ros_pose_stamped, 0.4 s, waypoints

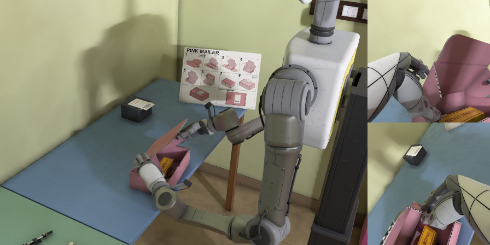R 547 -113 132, 66 60 -45, 45 -80 -41, 6, tips 16 36 135, 25 56 136, 7 60 136, -11 58 131. L 538 120 129, 46 -75 -47, -74 -4 -68, 82, tips 11 -2 134, 25 -99 136, 7 -100 135, -11 -100 131. Base. Camera -113 1178 1051, 38 -77 -51, -89 -46 3
right_pose: {position: {x: 0.5465, y: -0.1130, z: 0.1324}, orientation: {x: -0.843, y: -0.112, z: -0.433, w: 0.298}}
right_gripper: {position: 0.0061}
right_thumb: {thumb_x: 0.0160, thumb_y: 0.0358, thumb_z: 0.1353}
right_index: {index_x: 0.0252, index_y: 0.0564, index_z: 0.1356}
right_middle: {middle_x: 0.0073, middle_y: 0.0598, middle_z: 0.1364}
right_ring: {ring_x: -0.0112, ring_y: 0.0583, ring_z: 0.1309}
left_pose: {position: {x: 0.5379, y: 0.1200, z: 0.1287}, orientation: {x: 0.503, y: -0.693, z: 0.515, w: 0.038}}
left_gripper: {position: 0.0819}
left_thumb: {thumb_x: 0.0105, thumb_y: -0.0015, thumb_z: 0.1341}
left_index: {index_x: 0.0250, index_y: -0.0995, index_z: 0.1355}
left_middle: {middle_x: 0.0067, middle_y: -0.0996, middle_z: 0.1351}
left_ring: {ring_x: -0.0111, ring_y: -0.1004, ring_z: 0.1311}
base: {forward: 0.0000, left: 0.0000, turn_left: 0.000}

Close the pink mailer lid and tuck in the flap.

right_pose: {position: {x: 0.5467, y: -0.1125, z: 0.1320}, orientation: {x: -0.842, y: -0.113, z: -0.433, w: 0.301}}
right_gripper: {position: 0.0037}
right_thumb: {thumb_x: 0.0165, thumb_y: 0.0363, thumb_z: 0.1353}
right_index: {index_x: 0.0253, index_y: 0.0564, index_z: 0.1356}
right_middle: {middle_x: 0.0072, middle_y: 0.0598, middle_z: 0.1364}
right_ring: {ring_x: -0.0112, ring_y: 0.0593, ring_z: 0.1309}
left_pose: {position: {x: 0.5467, y: 0.1034, z: 0.1216}, orientation: {x: 0.503, y: -0.694, z: 0.514, w: 0.038}}
left_gripper: {position: 0.0817}
left_thumb: {thumb_x: 0.0108, thumb_y: -0.0023, thumb_z: 0.1341}
left_index: {index_x: 0.0250, index_y: -0.0994, index_z: 0.1356}
left_middle: {middle_x: 0.0067, middle_y: -0.0995, middle_z: 0.1352}
left_ring: {ring_x: -0.0111, ring_y: -0.1001, ring_z: 0.1313}
base: {forward: 0.0001, left: -0.0001, turn_left: 0.000}
